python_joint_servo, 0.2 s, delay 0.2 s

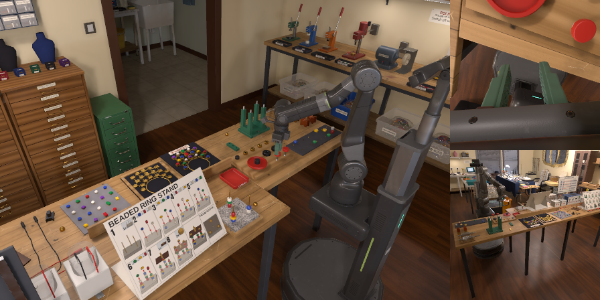R joints -39 12 105 0 63 15, 365 163 146, 0 0 -100, 40 -92 -1, 33. Torso joints 407. Base. Camera -469 1263 1065, 61 -55 -56, -66 -75 1
arm.servo_j([-0.675, 0.212, 1.830, 0.008, 1.099, 0.258])
arm.gripper.move(0.033)
torso.move(0.407)
base.move(0.000, 0.000, 0.000)

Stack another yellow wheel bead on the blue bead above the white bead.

arm.servo_j([-0.336, 0.201, 1.911, -0.004, 1.031, -0.075])
